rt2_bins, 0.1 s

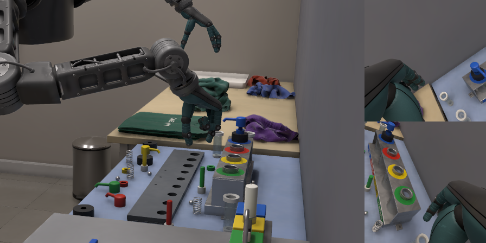R 534 -273 223, 0 0 -100, 70 72 0, 26, tips 16 18 124, 16 75 125, 6 43 73, -10 40 65. L 430 333 373, 0 0 -100, -100 0 0, 96, tips 15 12 123, 21 -106 124, 4 -106 125, -13 -107 122. Base. Camera 712 -1510 559, -17 96 -23, 98 19 4

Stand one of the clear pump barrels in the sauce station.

0 140 128 116 128 128 119 222 128 128 128 128 128 128 128 128 128 128 128 128 128 128 128 128 128 128 0 128 128 128 128 128 128 128 128 128 128 128 128 128 128 128
